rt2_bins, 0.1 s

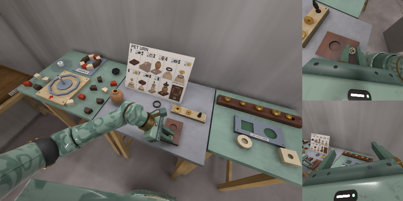R 232 -465 348, 99 14 -7, 15 -96 23, 110. L 369 -39 35, -6 -75 -66, -100 7 0, 19. Base. Head 8 52. Camera 141 11 571, 60 9 -79, 14 -99 0

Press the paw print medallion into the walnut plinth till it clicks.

0 128 128 128 128 128 128 0 128 128 128 128 128 128 169 128 128 128 128 128
